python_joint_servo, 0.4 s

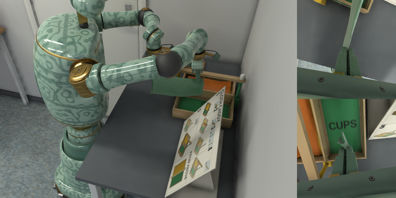R joints 121 21 -112 83 -104 92 -129, 581 -118 211, 13 -5 -99, -35 -94 0, 3. L joints 100 5 -80 105 130 -122 121, 394 -49 210, 7 -3 -100, -35 -94 1, 3. Torso joints 268. Base. Camera 168 -1057 971, 14 74 -66, 98 -19 0
right.servo_j([2.113, 0.368, -1.952, 1.446, -1.824, 1.609, -2.259])
right.gripper.move(0.003)
left.servo_j([1.751, 0.092, -1.403, 1.831, 2.271, -2.124, 2.107])
left.gripper.move(0.003)
torso.move(0.268)
base.move(0.000, 0.000, 0.000)

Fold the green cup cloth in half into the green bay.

right.gripper.move(0.006)
left.servo_j([1.752, 0.092, -1.403, 1.831, 2.272, -2.124, 2.107])
left.gripper.move(0.005)
